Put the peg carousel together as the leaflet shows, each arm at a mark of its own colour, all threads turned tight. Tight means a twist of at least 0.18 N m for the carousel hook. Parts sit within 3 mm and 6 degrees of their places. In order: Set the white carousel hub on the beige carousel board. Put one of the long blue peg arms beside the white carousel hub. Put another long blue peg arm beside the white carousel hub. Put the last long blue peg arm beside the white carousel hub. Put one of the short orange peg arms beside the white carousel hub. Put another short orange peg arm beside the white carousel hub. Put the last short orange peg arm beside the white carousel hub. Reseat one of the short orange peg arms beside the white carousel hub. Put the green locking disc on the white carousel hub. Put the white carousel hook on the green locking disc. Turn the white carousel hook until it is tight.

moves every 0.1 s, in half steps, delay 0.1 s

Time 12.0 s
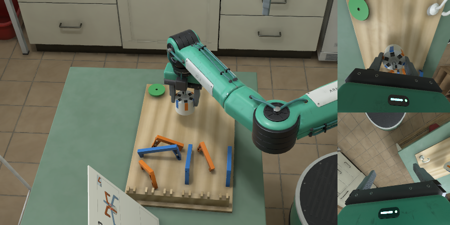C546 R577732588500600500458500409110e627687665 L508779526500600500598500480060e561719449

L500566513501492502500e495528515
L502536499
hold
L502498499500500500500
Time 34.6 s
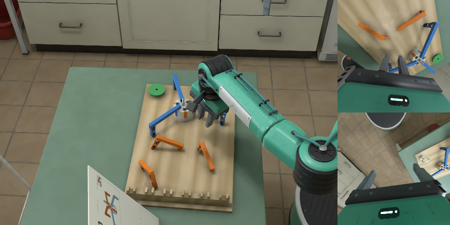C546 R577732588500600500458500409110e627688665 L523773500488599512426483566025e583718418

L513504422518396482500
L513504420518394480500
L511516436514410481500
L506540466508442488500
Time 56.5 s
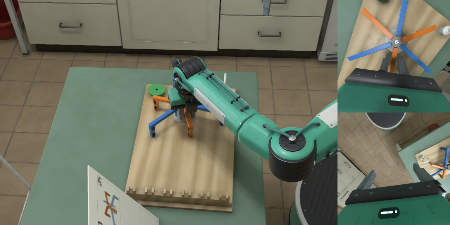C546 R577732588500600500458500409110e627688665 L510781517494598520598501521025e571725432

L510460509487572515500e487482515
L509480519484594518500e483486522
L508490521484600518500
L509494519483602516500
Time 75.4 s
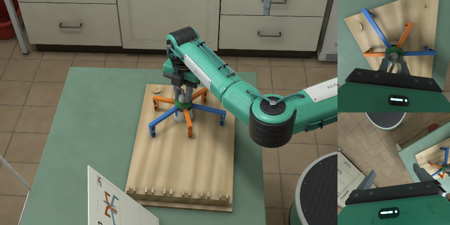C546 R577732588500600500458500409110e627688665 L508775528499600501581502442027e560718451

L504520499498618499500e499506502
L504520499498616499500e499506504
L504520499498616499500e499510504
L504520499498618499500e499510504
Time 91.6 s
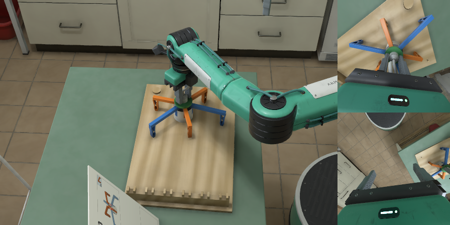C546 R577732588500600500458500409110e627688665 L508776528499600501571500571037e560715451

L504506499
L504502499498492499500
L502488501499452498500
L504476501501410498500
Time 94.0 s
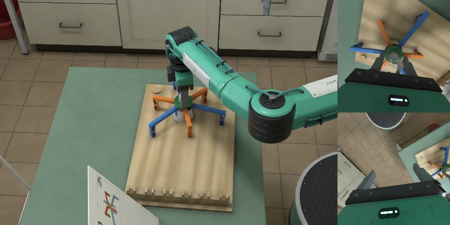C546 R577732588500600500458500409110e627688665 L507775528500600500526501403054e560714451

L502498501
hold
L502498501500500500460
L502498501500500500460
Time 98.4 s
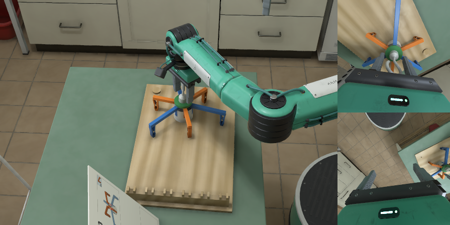C546 R577732588500600500458500409110e627688665 L508773529500600501425499566054e560713451

L502498501499388502500e498498506
L504500501500390500500
L502498501500388500500e495500509
L502498501500388500500
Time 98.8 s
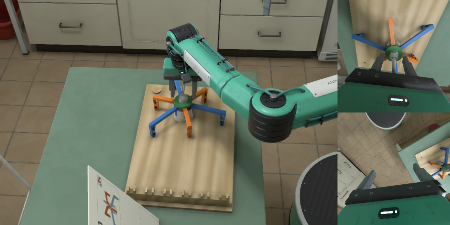C546 R577732588500600500458500409110e627688665 L508773529499600501400499497054e560713451

L502496501500388500500e498496508
L502498501500390500500
L500496500502388501500
L502498501502386501500e499500502
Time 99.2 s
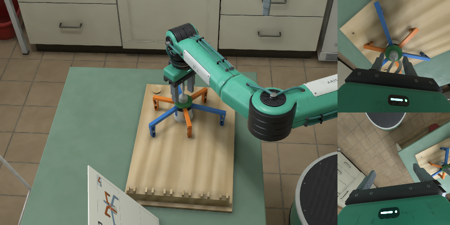C546 R577732588500600500458500409110e627688665 L507773529499600501446500416054e560713451

L502500499500390500500
L504502501500390500500
L504506501500388500500e499502504
L502506499500388500500
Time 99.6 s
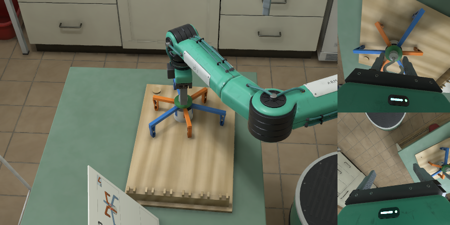C546 R577732588500600500458500409110e627688665 L508774529499600501529501404054e560713451

L502506499500390500500
L504508499500388500500e499502504
L504506499500394500500e499496504
L504500501499436502500
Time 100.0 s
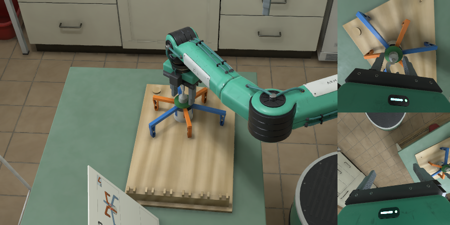C546 R577732588500600500458500409110e627688665 L508776528500600500586500449054e560713451

L503498503500478500500
hold
L502498501
L502498501499500502460
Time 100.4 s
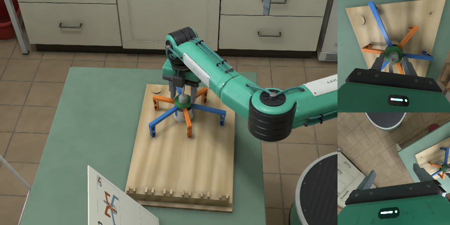C546 R577732588500600500458500409110e627688665 L508776528500600501594500466054e560713451

L502498501499500502460
L504498501500500500460
L504498501500500500473
L502500501
L502510501
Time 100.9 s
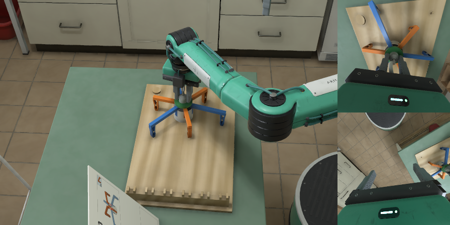C546 R577732588500600500458500409110e627688665 L508776528499600500594501466027e560713451

L502520501500508500500
L502522501500550500500
L502522501500592500500
L502522501499610498500e498510506
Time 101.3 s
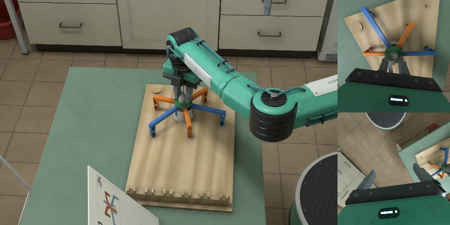C546 R577732588500600500458500409110e627688665 L507776528498600501576502435027e560714451

L502522501499616498500e496506507
L502522501498614499500e496508507
L501522502498612499500e498510506
L503522503498614499500e498510506
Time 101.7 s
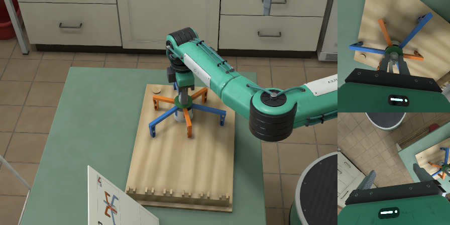C546 R577732588500600500458500409110e627688665 L507776529499600501511501401027e560713451

L503524503501616498500e496510507
L504526501501614498500e499512504
L504528501498616499500e499514504
L504530501499614498500e499514504
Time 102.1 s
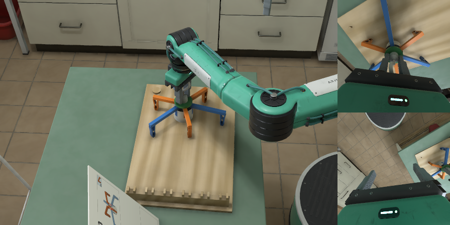C546 R577731588500600500458500409110e627688665 L507776529499600501423500436027e559714452

L504532501499616498500e499514504
L506532502498616499500e499514504
L506532502498612499500e499512502
L504532499498596499500e499510502
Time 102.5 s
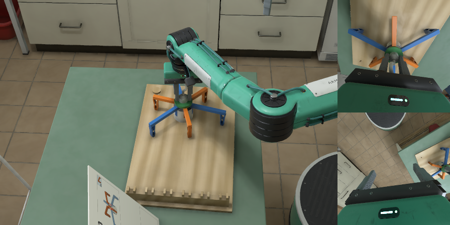C546 R577732588500600500458500409110e627688665 L508776529499600501401499516027e559714452

L504532499498582499500e499512502
L504532499498576499500e499510502
L504532499498574499500
L504532499498574499500
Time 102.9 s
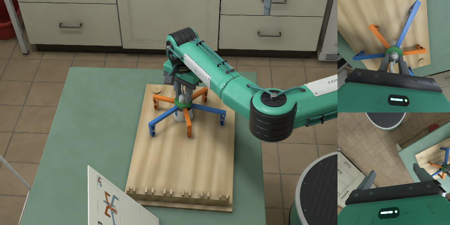C546 R577731588500600500458500409110e627688665 L508776529500600502423499563027e559714452

L504532499498574501500
L505532497498574501500
L504532493498568501500e500508500
L503532490498544501500
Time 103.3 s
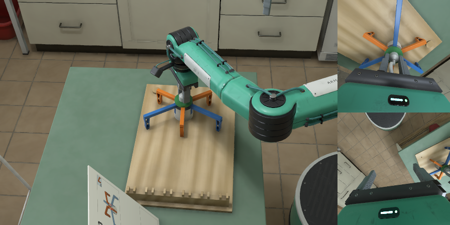C546 R577731588500600500458500409110e627688665 L508776530500600502472498596027e559714452

hold
hold
hold
L501516490
L501502490498502501533
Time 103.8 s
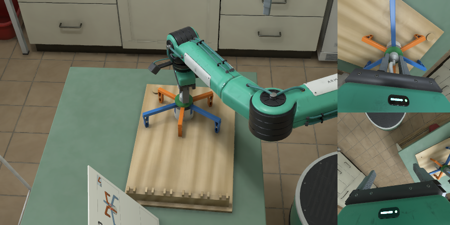C546 R577732588500600500458500409110e627688665 L508776530500600502478498598027e559714452

L500500492
L503500497
hold
L504496499
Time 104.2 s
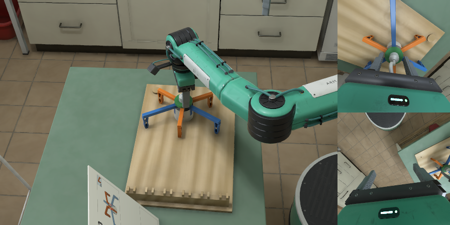C546 R576732588500600500458500409110e627688665 L508776529500600501479499598060e560714451

L502474501
L502444501
L504416501e498468506
L506398502e501458504
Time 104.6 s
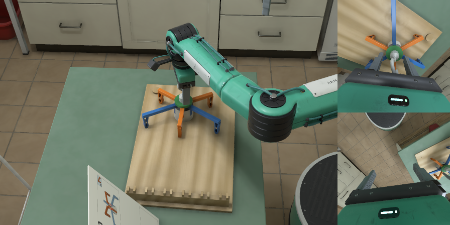C546 R577732588500600500458500409110e627688665 L508768529500600501479499598060e560710451

L511392499e500458506
L521400494e505466497
L546416480e516472475
L569434472
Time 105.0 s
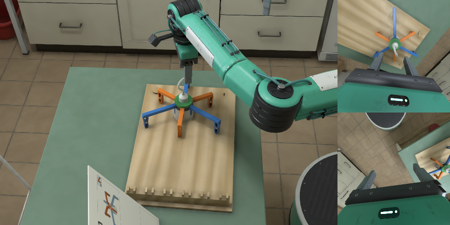C546 R577732588500600500458500409110e627688665 L512746527499600501479499598060e562701447

L569452472
L554470479
L528486490
L511496499
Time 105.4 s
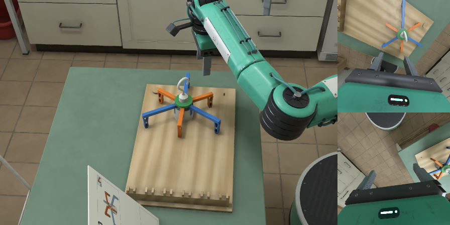C546 R577731588500600500458500409110e627688665 L524737522499600501479499598060e566700441

hold
hold
hold
hold
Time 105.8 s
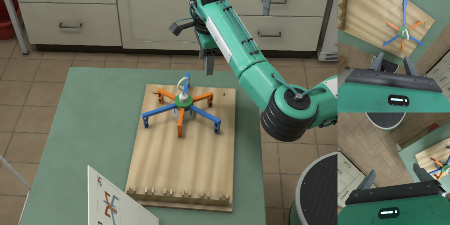C546 R577732588500600500458500409110e627688665 L524737522500600501479499598060e566700440

hold
hold
L502498501
hold
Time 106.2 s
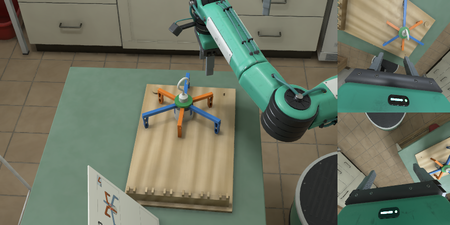C546 R577732588500600500458500409110e627688665 L524737522500600501479499598060e566700440

hold
hold
hold
hold
